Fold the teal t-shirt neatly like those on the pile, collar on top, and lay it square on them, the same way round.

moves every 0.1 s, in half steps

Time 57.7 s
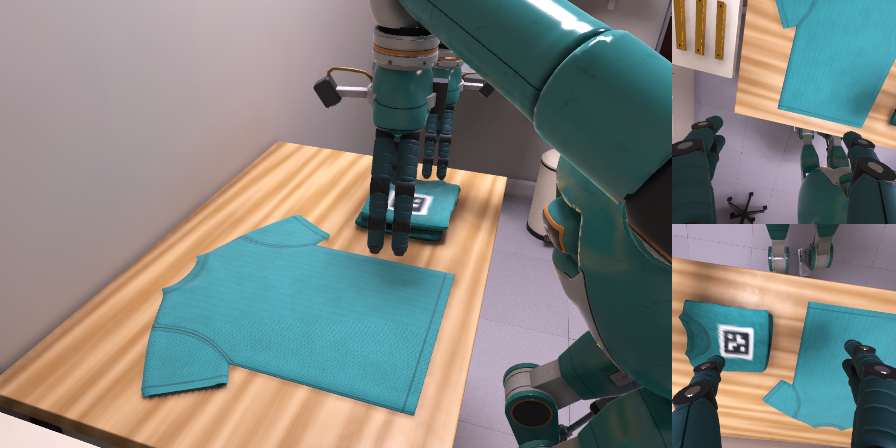C529 R545591471501600500485500401126t500425646i512574647m488574647e556544545 L517568382501600500515500599126t500575645i512426647m488426647e556534323

Rt500501500i500499500m500499500 Lt500499500i500501500m500501500
R500500498500502500500t500509500i500491500m500491500 L498500500t500491500i500509500m500509500
R499500496500504502500t500512500i500488500m500488500 L496500499500498502500t500488500i500512500m500512500
R498500490500506502500t500511499i500489499m500489499 L492502500500492502500t500489500i500511500m500511500
R498502482500508500500t500508499i500490499m500490499 L488504501500488500500t500492500i500511500m500511500e490508502
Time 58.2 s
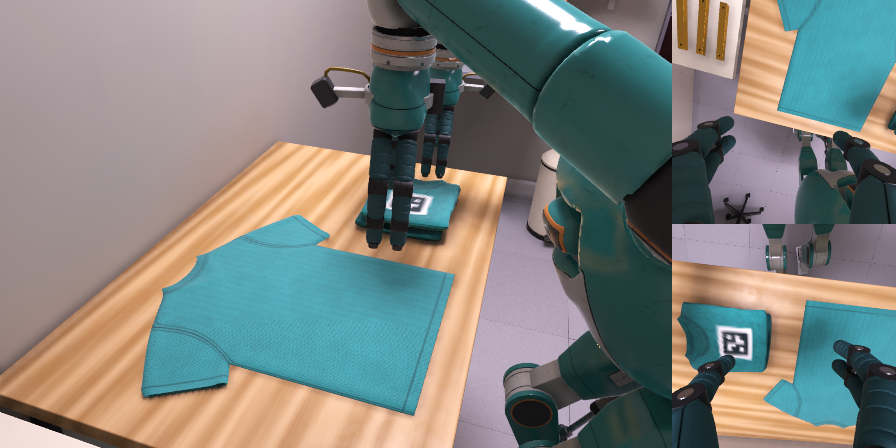C529 R545591469500600500482500402105t500438646i512560647m488560647e555543544 L516568382500600500511500599106t500562646i512439647m488439647e556534323

R494502477500514500500t500506500i500489500m500489500 L482504500500484500500t500493500i500511500m500511500
R493502471498518500500t500506500i500488500m500488500 L475506500500480500500t500494500i500511500m500511500
R492502467498520500500t500506500i500488500m500488500 L471506501500476500500t500494500i500511500m500511500
R491504463500522500500t500507500i500488500m500488500 L467508500500472500500t500494500i500511500m500511500
R490506457500526500500t500508500i500488500m500488500 L465510500500470500500t500493500i500511500m500511500
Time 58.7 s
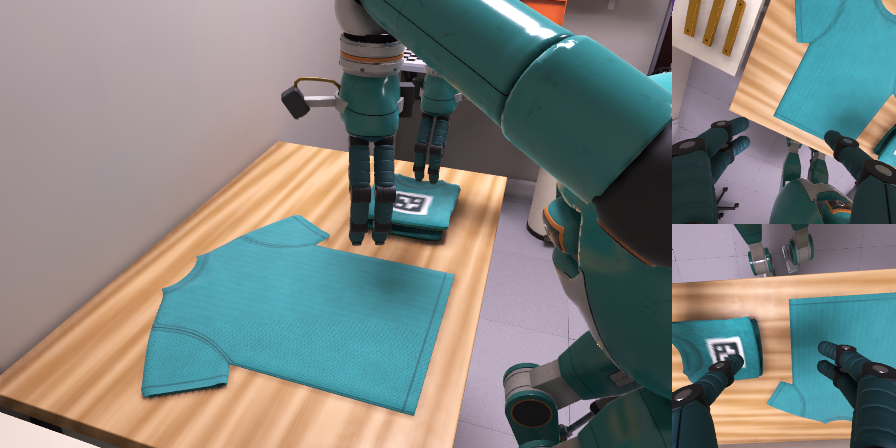C529 R543592460500600500464500407078t500447646i512543647m488543647e550542536 L509570382500600500489500599080t500553646i512456647m488456647e553534325

R489506453500528500500t500509500i500488500m500488500 L463512501500468500500t500492500i500511500m500511500
R491506453498528500500t500509500i500488500m500488500 L461512501500466500500t500491500i500512500m500512500
R490506451498530500500t500509500i500488500m500488500 L459514501500464502500t500491500i500512500m500512500
R488508451500530500500t500509500i500495500m500495500e487484454 L459516500500464502500t500491500i500506500m500506500
R488510451500530500500t500511500i500495500m500495500e487488454 L461516499500466500500t500490500i500506500m500506500
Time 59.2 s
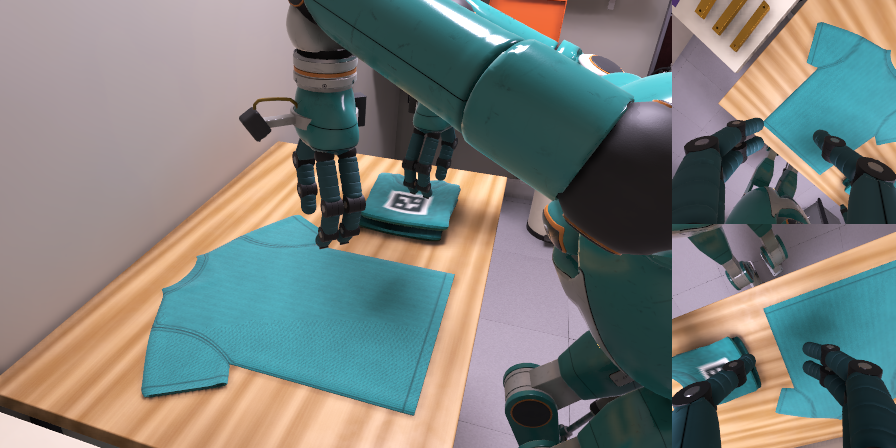C529 R540594447500600501439501420050t500461646i512528647m488528647e545540524 L498574382500600500457500590052t500540646i512470647m488470647e548535329

R490510451498530500500t500512500e487494454 L461518501500466500500t500488500
R491510453498530500500t500503499i500497499m500497499 L461518501500466500500t500495499i500502499m500502499
R489510453498530500500t500512497i500489497m500489497 L461518501500466502500t500492498i500508498m500508498
R489510453500530500500t500502500i500499500m500499500 L464520502500466502500t500495500i500501500m500501500
R489510455500530500500t500510498i500494499m500494499 L466522502500466500500t500492498i500505499m500505499
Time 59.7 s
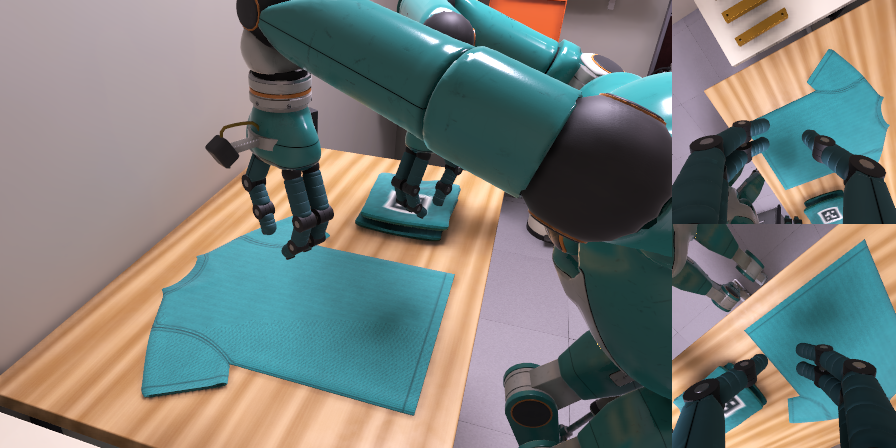C529 R537597434501600501419501441031t500473644i512522645m488522645e542539511 L488579382500600500431500572034t500528645i512476646m488476646e543535334

R489512455498530500500t500499501i500505501m500505501 L465520500500466500500t500486496i500509498m500509498
R489512455498530500500t500499501 L467520502500468502500t500500501i500498500m500498500e488498517
R491512455500530500500i500505501m500505501 L469522501500468502500i500495501m500495501
R492512457500530502500 L469522501500468500500
R490512457499528502500e500496457 L469524501500468500500
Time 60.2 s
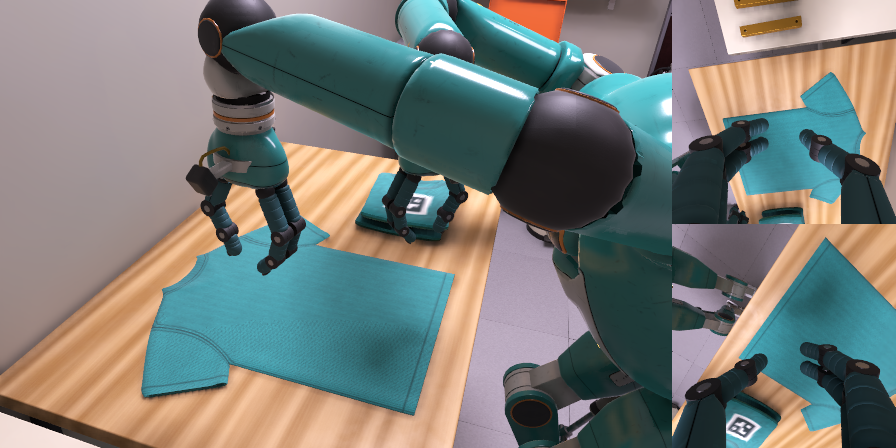C529 R535601422500600501406500466035t500473645i512526646m488526646e541539499 L479585382500600500412501547034t500526646i512475646m488475646e539536339

R490514459498528500500e500498459 L470524503500470500500
R493514461498530500500e501500461 L472524503500470502500
R492516459500530500500e501506461 L472526503500470502500
R490516459500528500500e502506458 L473526500500470500500
R490518459500528500500 L472530503500470500500
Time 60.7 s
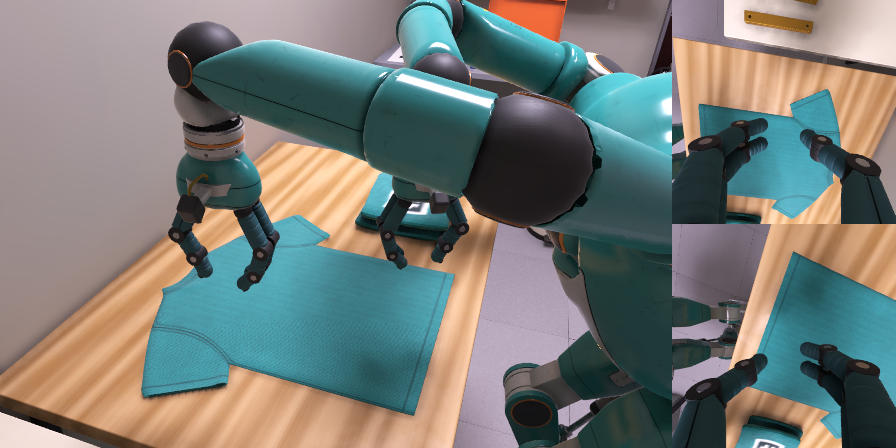C529 R532605411500600501400500493035t500473645i512526646m488526646e541540487 L471592383500600500402500520035t500526646i512474646m488474646e535538343

R491518461498528500500 L474532502500470500500
R493520463498528500500 L474532502500470500500
R493520463498528500500 L474532502500470500500
R491522461500528500500 L474536502500472502500
R491522463500528500500 L476536502500472502500
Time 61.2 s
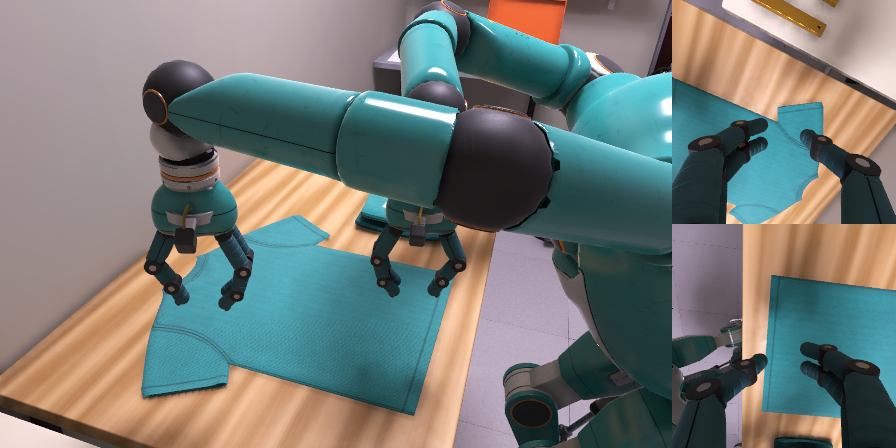C529 R530611400500600500402500520035t500473645i512526646m488526646e542543476 L464601383500600500400500492035t500526646i512474646m488474646e530542348

R493524463500528500500 L476538502500472500500
R491524463498528500500 L476538502500472500500
R492526465498528500500 L478540501500472500500
R492526465500528500500e514512462 L478540501500474500500
R494526466500526502500 L480540503500474502500
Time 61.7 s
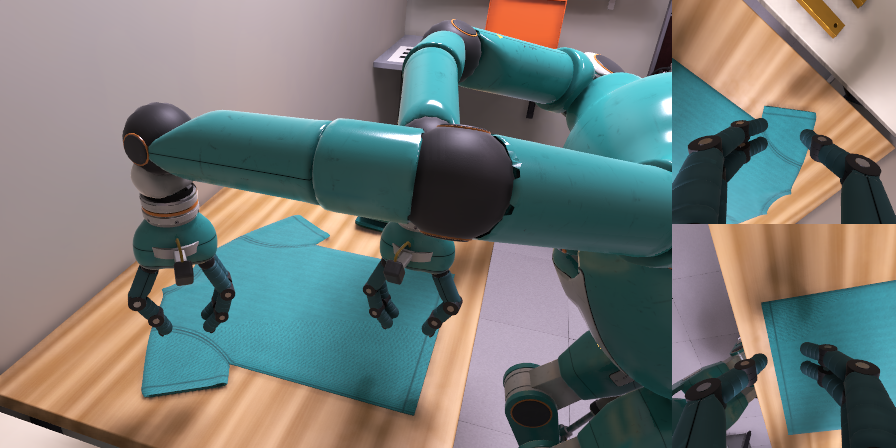C529 R528617391500600500411500545035t500473645i512526646m488526646e544548465 L458612384501600500406500467035t500526646i512474646m488474646e526547353

R495524468500526502500 L482540502500474502500
R493524471500524500500 L482540502500478500500
R494524473498522500500 L484538502500480500500
R494522475498520500500 L486534501500480500500
R495518479500518500500 L488528501500482500500
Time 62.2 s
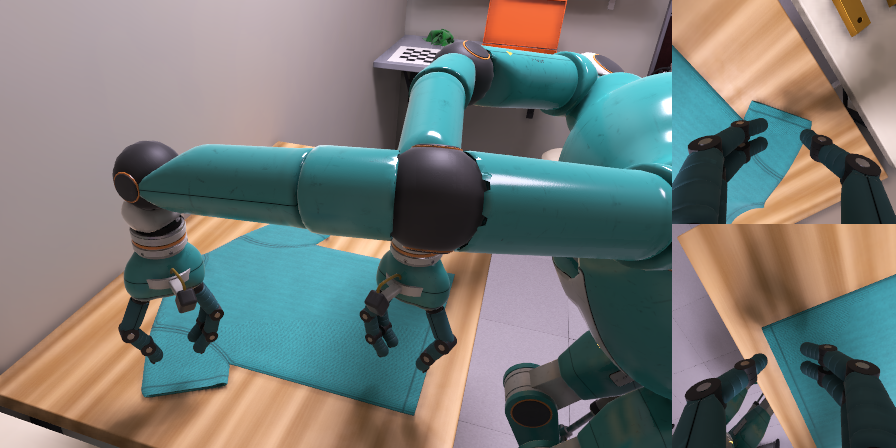C529 R527624383500600500422500563035t500473645i512526646m488526646e548553456 L453622384500600500414500448035t500526646i512474646m488474646e523553357

R496516482500516500500 L490524502500486500500
R497514486500512500500 L492522502500490500500
R498510490500508500500 L494516501500492502500
R498506492500506500500 L496510501
L498504499500498500500
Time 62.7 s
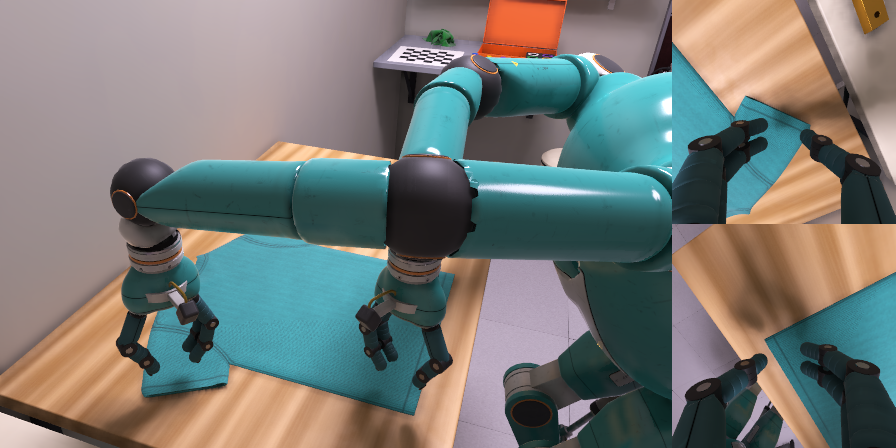C529 R526627380501600500428500570035t500473645i512526646m488526646e550557451 L452627384500600500419500442035t500526646i512474646m488474646e521556359

hold
L500500500
hold
R500500500
Le499490506
Le501480512
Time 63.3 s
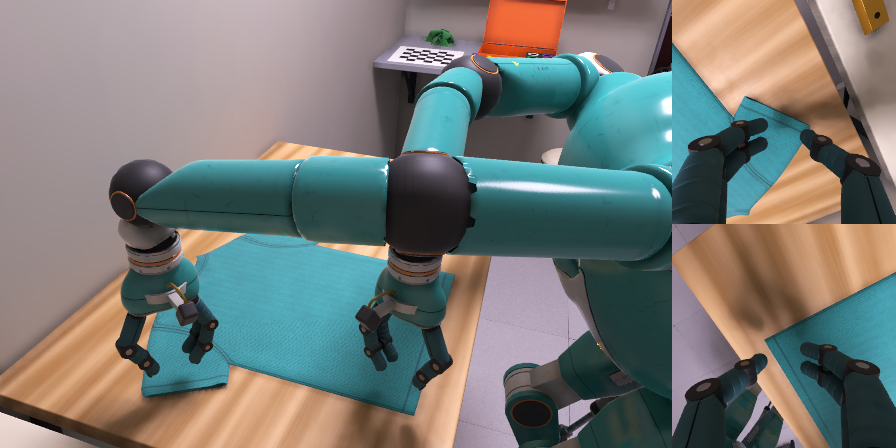C529 R526627380500600500428500570035t500473645i512526646m488526646e550557451 L452627384500600500419500441035t500526646i512474646m488474646e521556360

L500500502e502474516
Le500476518
Le500478518
Le499480521
Le501480520
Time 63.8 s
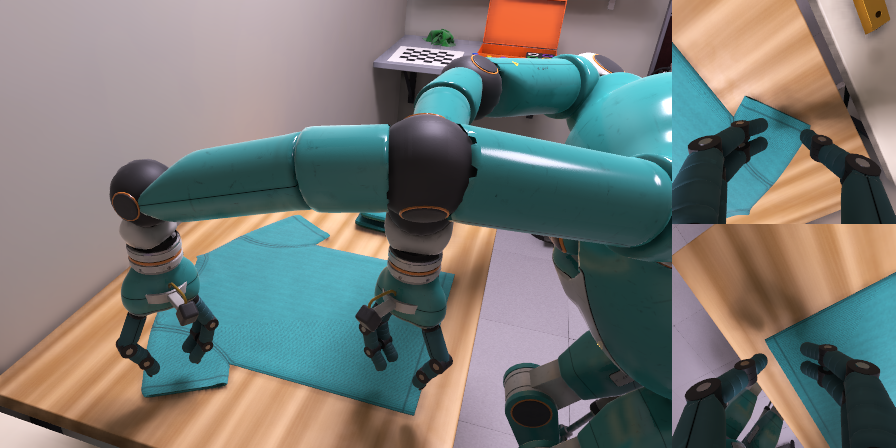C529 R526627380500600500428500570035t500473645i512526646m488526646e550557451 L452627384500600500419500442035t500526646i512474646m488474646e522550365

Le499484521
Le499486521
Le501484522
R498504500 L498504500
R496510501 L494510501
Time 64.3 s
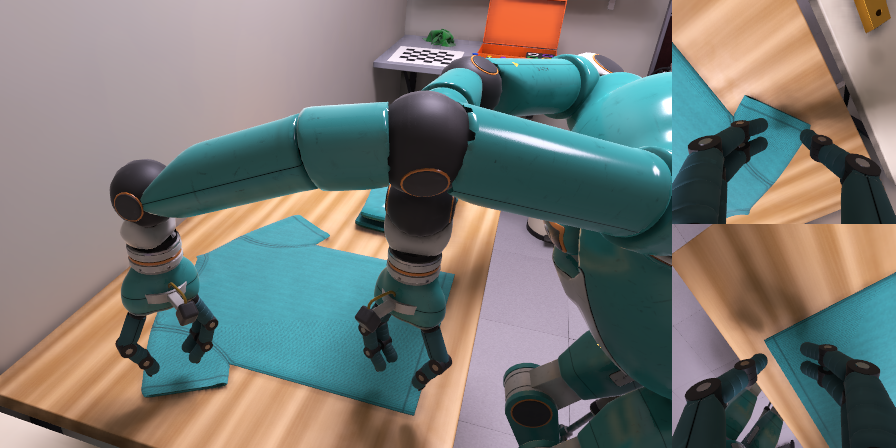C529 R526627380500600500428500570035t500473645i512526646m488526646e550557451 L451627384500600500419500442035t500526646i512474646m488474646e522546370

R492518500 L492518502
R490522500 L491522504
R492522502 L491524504
R494522501 L492520502
R496520499 L496518501
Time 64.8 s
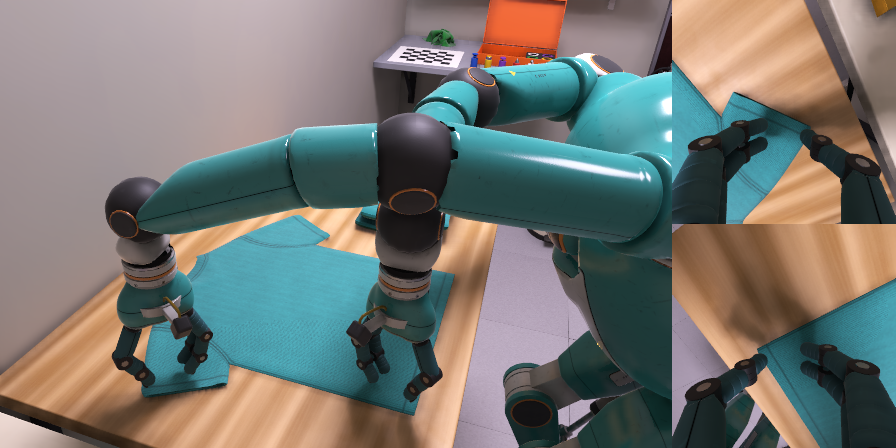C529 R524633380501600500428500570035t500473645i512526646m488526646e550561450 L449633385500600500419500441035t500526646i512474646m488474646e520552372

R498518500 L498518500
R500516500 L500518500e496516493
R500516500 L500514500e500512490
R500512500 L500510500e496512493
R500506500 L500508500
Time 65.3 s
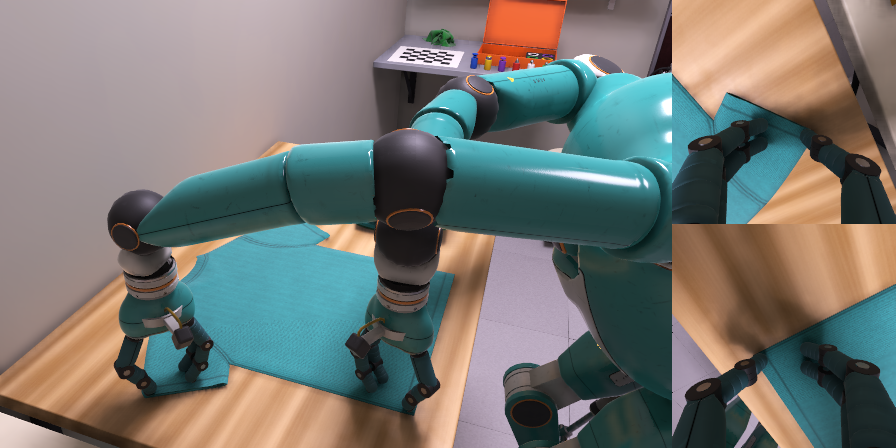C529 R524637380500600500428500570035t500473645i512526646m488526646e550564450 L449637385500600500419500442035t500526646i512474646m488474646e519555371

R500504500
hold
hold
R500502500 L500502500
R500504500 L500504500
hold
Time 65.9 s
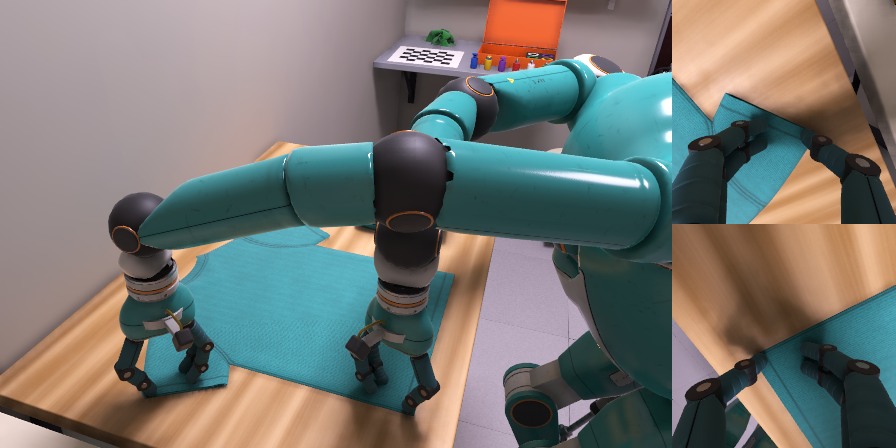C529 R524638380500600500428500570035t500473645i512526646m488526646e550565450 L449637385500600500419500442035t500527646i512474646m488474646e519556371

Lt500501499
Li500499501
hold
Lm500499501
R500502500
R500504500
hold
Rm500501501
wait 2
R498504500t500505500i500496500m500495500 L502504500t500496501i500505500m500505500e502504489
R497504503e500494500 L502504501e501504485
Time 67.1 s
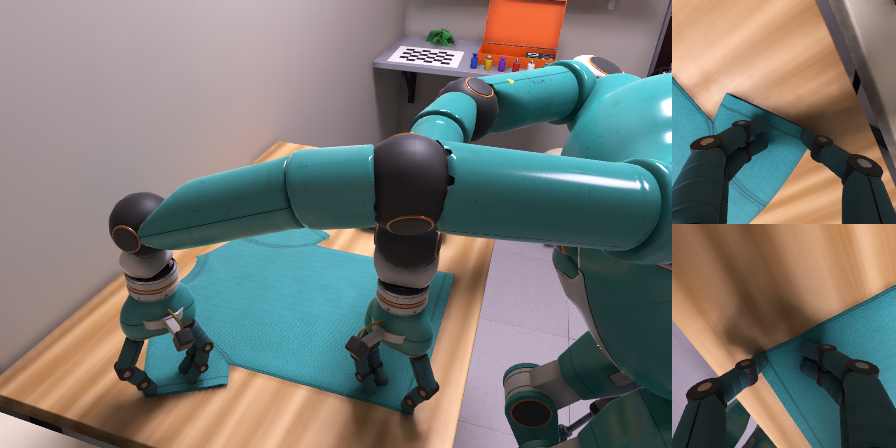C529 R524638381500600500428500570032t500475645i512524646m488524646e550565450 L449637385500600500419500442032t500526645i512476647m488476647e519556370

R497504503t500505500i500496500m500495500e500492502 L504504501t500496500i500505500m500505500e500500490
R497504503t500505500i500496500m500495500e497500505 L502504501t500494500i500505500m500505500e500498492
R497504503t500505500i500496500m500495500e497502505 L503504503i500505500m500505500e500500492
R497504503500500500500t500505500i500496500e497500505 L502504501t500495500i500505500m500505500e500500492
R497504503t500505500i500496500m500496500 L502504501t500495500i500505500m500505500e499502496
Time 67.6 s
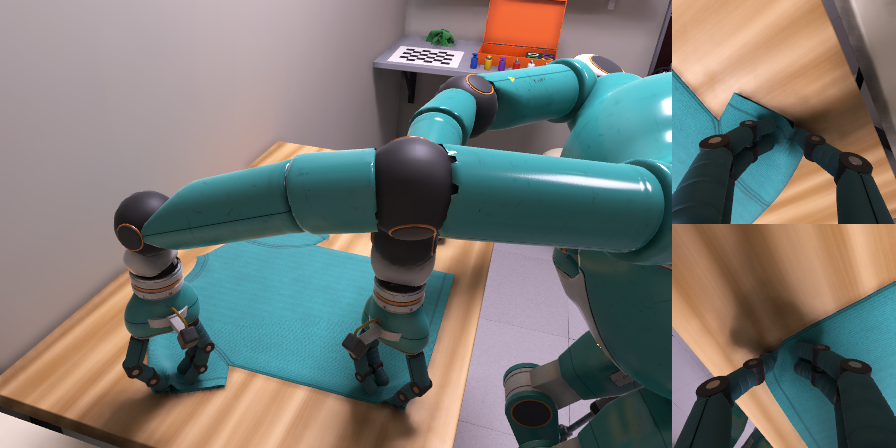C529 R523638382500600500428500570018t500483645i512518646m488518646e549564450 L450637386500600500419500442018t500518646i512483647m488483647e519556368

R497504503t500504500i500496500m500496500 L502504501t500495500i500505500m500505500e499502496
R497504503t500504500i500496500m500496500 L502504501t500495500i500505500m500505500e501502494
R497504503t500504500i500496500m500496500 L504504501t500495500i500505500m500505500
R497504503t500504500i500496500m500496500 L504504501t500495500i500505500m500505500
R497504503t500504500i500496500 L502504501t500495500i500505500m500505500
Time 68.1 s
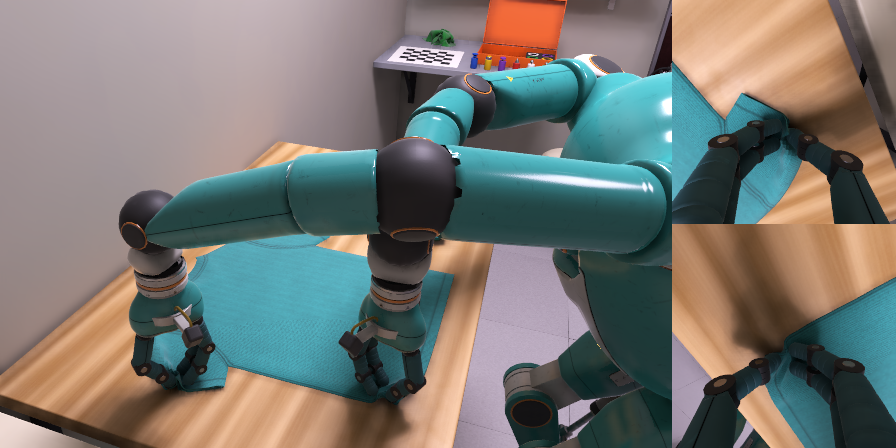C529 R522638382500600500428500570007t500489645i512513646m488513646e549564451 L451637387500600500419500442004t500511646i512490647m488490647e520556367

Rt500504500i500496500m500496500 Lt500495500i500505500m500505500
Rt500504500i500496500 Lt500495500i500505500m500505500
Rt500505500i500496500m500496500 Lt500494500i500505500m500505500
Rt500505500i500495500m500496500 Lt500494500i500506500m500506500
Rt500505500i500495500m500496500 Lt500498499i500507499m500507499
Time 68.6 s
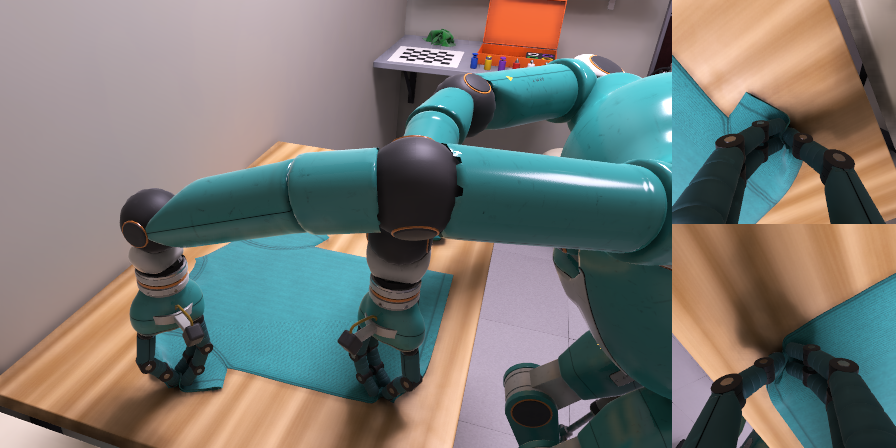C529 R522638383500600500428500570000t500493646i512510647m488509646e549564451 L452637387500600500419500442000t500508647i512493648m488493648e520556366

Rt500506499i500494499m500495500 Lt500491496i500507497m500507497
Rt500501499i500498499m500495500 Lt500479489i500516492m500516492
Rm500495500 Lt500469481i500523487m500523487
Rm500494499 Lt500467479i500525486m500525486
Rt500503499m500499499
Rt500514493i500490495m500491495
Rt500524486i500482491m500483491
Rt500530481i500477488m500478488
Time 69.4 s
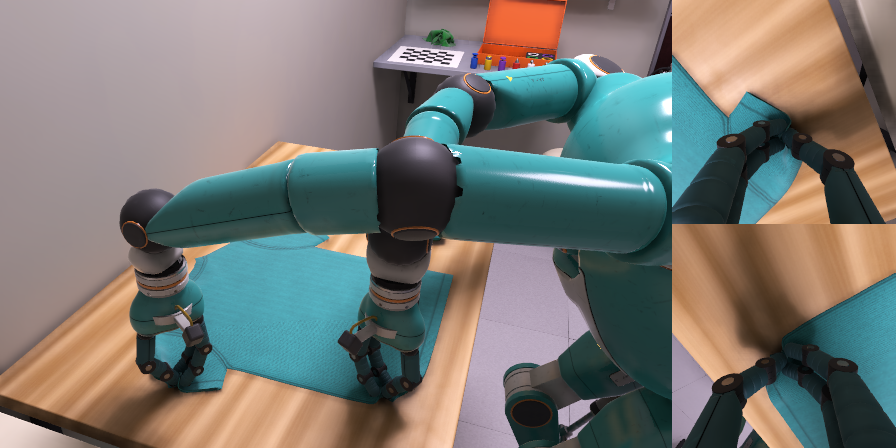C529 R522638383500600500428500570000t500497644i512508646m488503646e549564451 L451637387500600500419500442000t500506647i512494647m488494647e520556366

Rt500528482
Rt500523485i500481490
Rt500515489i500487493
Ri500488494m500486492
hold
R500500500t500516489 L500504500
R500496500498500500500i500487493m500485492 L500498500498500500500
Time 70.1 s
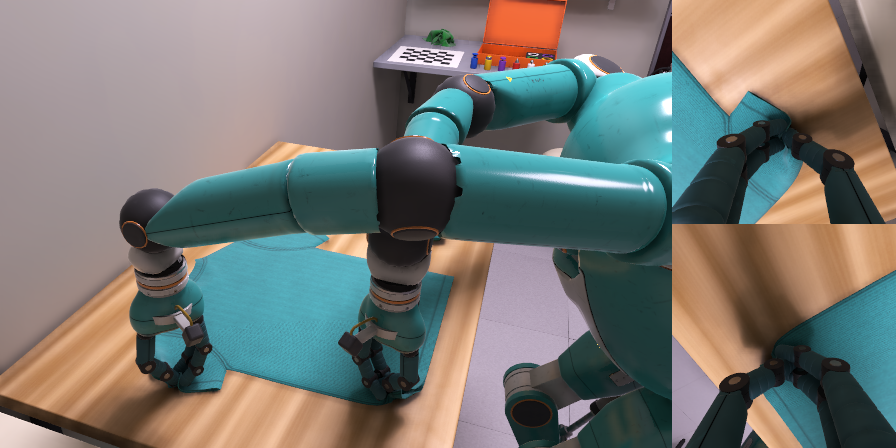C529 R522638383500600500428500570000t500505640i512499642m488497643e549564451 L451637387500600500419500442000t500506647i512495647m488494647e520556366

R500492500496500501500 L500490500496500501500
R500488502493500504500 L500478502494500501500
R500484502489500505500t500517488 L503464505492500502500e506480499
R501478504487500505500m500485491 L505454511493500504500e507476494
R503476505487500505500i500487493 L506450515491500504500e504474501
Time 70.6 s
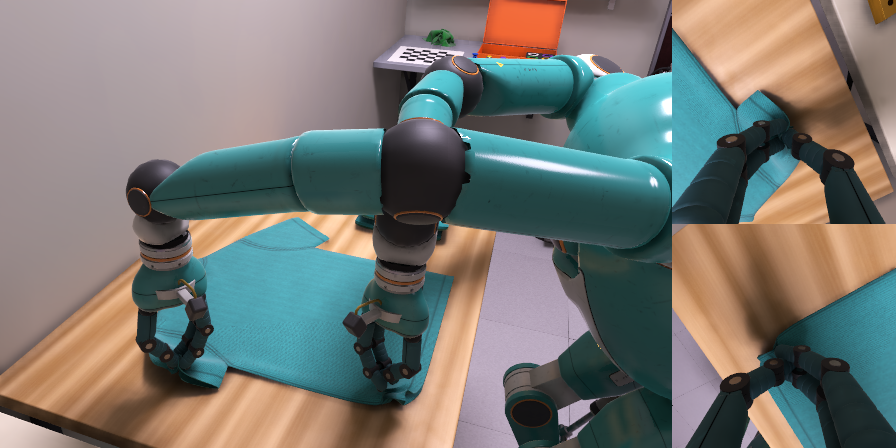C529 R522634383496600491428503569000t500505640i512499642m488497643e545559458 L452628388498600494419494442000t500506647i512495647m488494647e521551366

R504476509484500504500 L507448521488500503500
R505476511484500504500 L510450526488500503500
R506478515485500506500t500494503i500504503m500504502 L512454532488500503500
R506480515483500506500t500493503 L515456538489500505500
R507482519483500506500t500491504i500506503m500506503 L516462541489500505500
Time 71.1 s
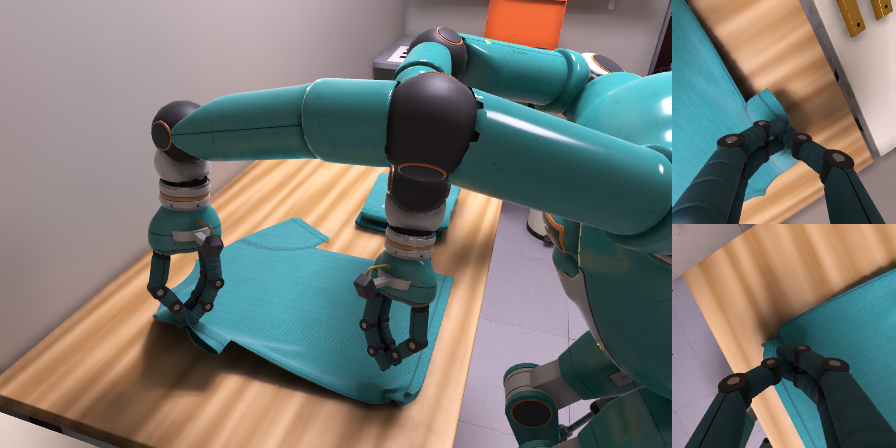C529 R523628386491597476428510568000t500503642i512500644m488499644e541552471 L455615396494598483419485443000t500506647i512495647m488494647e523542371

R509484520484500504500t500491504i500506503m500506503 L517468545488500503500
R509488519488500503500t500492503 L515476544490500502500
R506492515490500502500i500506502m500505502 L513482536492498502500
R505496511492500502500t500492503i500506502m500506502 L510488524494498501500e499500515
R502498510t500492503m500505502 L506492517496500501500e501504504
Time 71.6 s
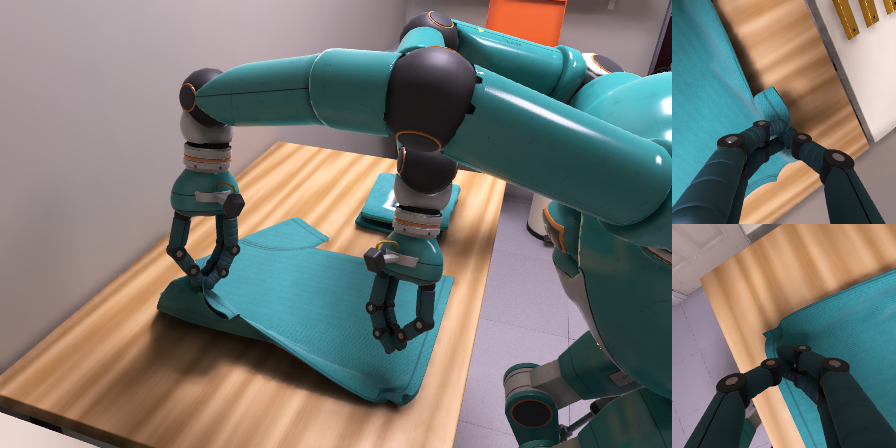C529 R525625390488594467428515567000t500502641i512500644m488499645e539548482 L458610406492597475420479444000t500506647i512495647m488494647e524538378

R501500504498498500500t500492502e501492506
L500500502
R500500500500500500500t500493502
Rm500506503
Rt500493503i500507503m500507503
Rt500493502i500508503
Rt500492502m500508503
hold
Ri500509504
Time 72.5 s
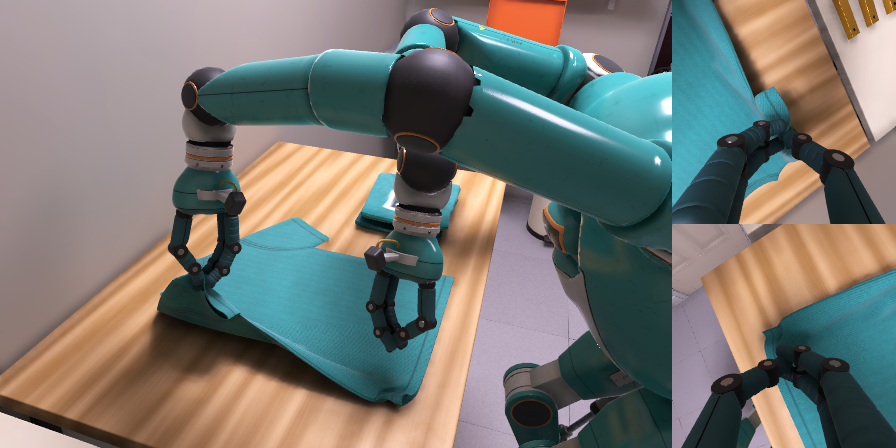C529 R525625390488593466427515567000t500500639i512500644m488498644e539547482 L459610406492596475420479444000t500506647i512495647m488494647e523539379

Rt500492503m500509504
Ri500510504
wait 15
R499500496504498499500m500510504
R496502493508498498500t500485504i500517505m500517505
R491506490514496499500t500471505i500529506m500528506
R489508486518492498500t500465504i500533505m500532505
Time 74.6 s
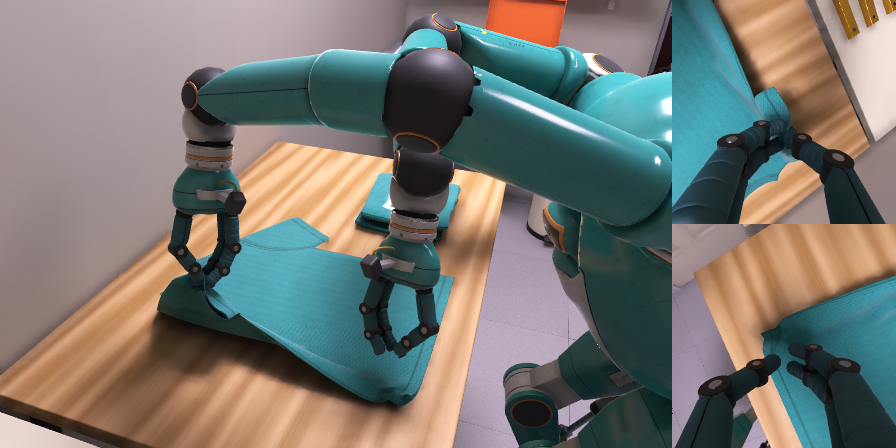C529 R524626389490596473425511566019t500481643i512519649m488516649e540548478 L459610406492596475420479444000t500506647i512495647m488494647e523539379

R490510482519490495500t500474501i500524500m500527501
R489512480519490495500t500487500i500513499m500515499
R490512482519490495500t500496501i500505499m500507499
R490512486518492496500t500500501i500500499m500501499
R491512490514494497500t500502501
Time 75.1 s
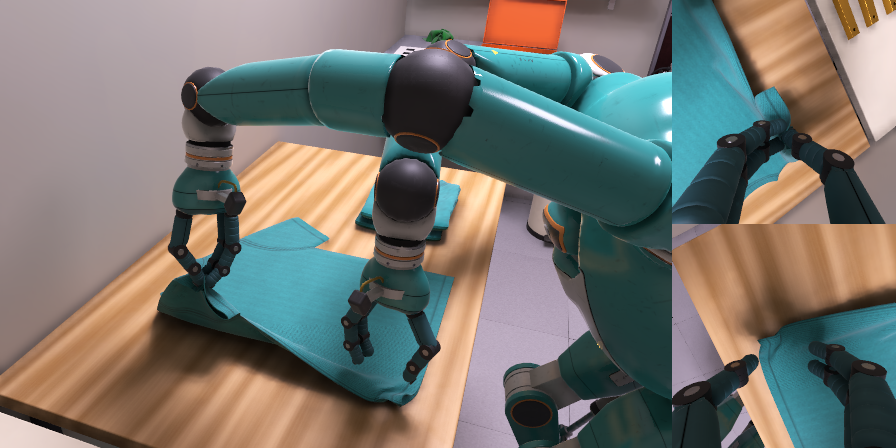C529 R521629385497599490420504560054t500464644i512535648m488534648e543555463 L459610406492596475420479444000t500506647i512495647m488494647e523539379

R494512491512494497500m500499499
R494514493510496498500i500499499
R497516495506498499500t500501500m500499499
R497516497506498499500
R497516497506496499500i500499500
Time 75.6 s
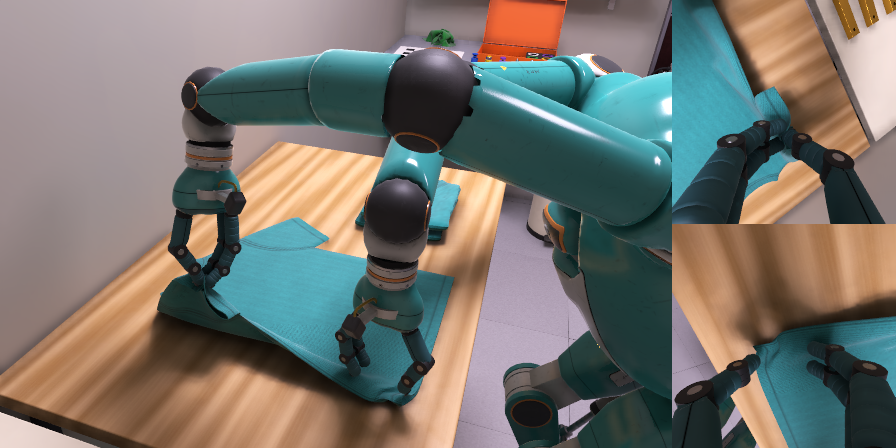C529 R520633384499600497418501558050t500465645i512533647m488533647e547560455 L459610406492596475420479444000t500506647i512495647m488494647e523539379

R497518497504496499500t500501501
R497518497504498499500m500499500
R498516499
R500516498502500500500t500501500
R498512500
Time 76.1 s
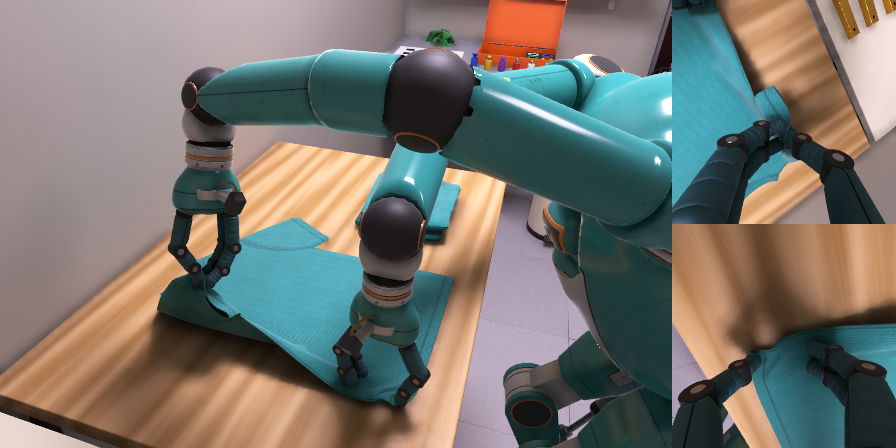C529 R520637383500600500417500556049t500466646i512533647m488532647e548565452 L459610406492596475420479444000t500506647i512495647m488494647e523539379

R500508500
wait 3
Rm500501500
R500504500t500504500i500495500m500496500
R498504500t500505500m500495500
R497504503t500505500i500495500
